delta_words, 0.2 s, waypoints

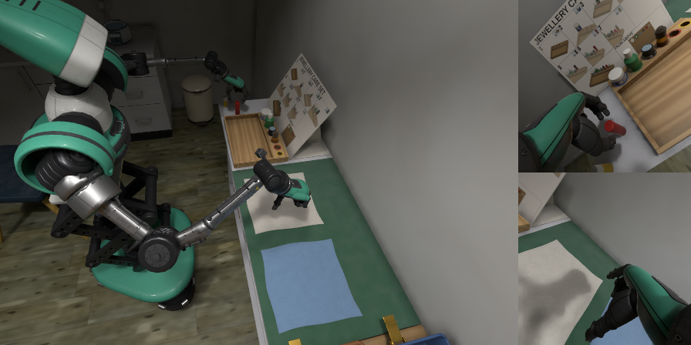R 142 730 499, 1 100 -1, 95 0 33, 72, tips 15 -12 123, 15 105 124, 6 44 75, -10 40 66, -22 39 60. L -70 781 1121, 0 100 0, -99 0 -14, 38, tips 15 -20 124, 24 -73 125, 6 -73 125, -10 -41 66, -21 -39 60. Base. Camera 863, 4 76 65, 100 -5 0

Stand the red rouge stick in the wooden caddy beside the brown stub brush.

R right 0 close 1t500500500i500500501m500500500r500500500l500500500 L right 1 down 17 away 1t500500500m500500500r500500500l500500500 B500500500
